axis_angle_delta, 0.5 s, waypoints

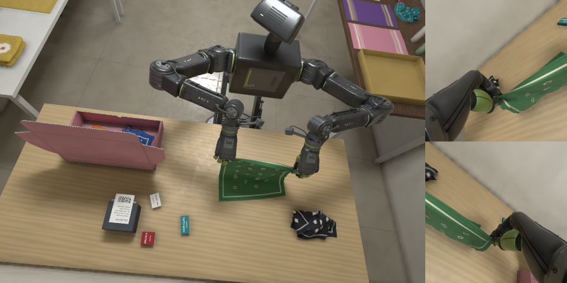R 490 -140 212, 1 -1 -100, 100 -1 1, 0, tips 13 45 124, 22 50 126, 3 52 126, -13 47 122, -28 49 109. L 505 145 200, -1 1 -100, -100 1 1, 0, tips 14 -41 124, 22 -50 126, 4 -49 126, -13 -47 121, -28 -49 110. Base. Camera 835 -256 1082, -43 5 -90, -8 99 10

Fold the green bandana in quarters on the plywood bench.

right position: -6.4 0.1 -5.1; rotation: -0.01 1.00 -0.01 8.1; gripper: 0.0; thumb: 0.6 3.3 -1.6; index: -0.4 -2.0 -0.9; middle: 0.2 -1.1 -0.5; ring: 0.0 0.1 0.0; little: 0.0 0.0 0.0
left position: -6.5 0.0 -5.0; rotation: -0.03 1.00 0.01 7.8; thumb: 0.5 -3.1 -1.6; index: -0.3 1.9 -0.9; middle: 0.1 1.1 -0.6; little: 0.0 0.0 0.0
base: 0.0 0.0 0.0
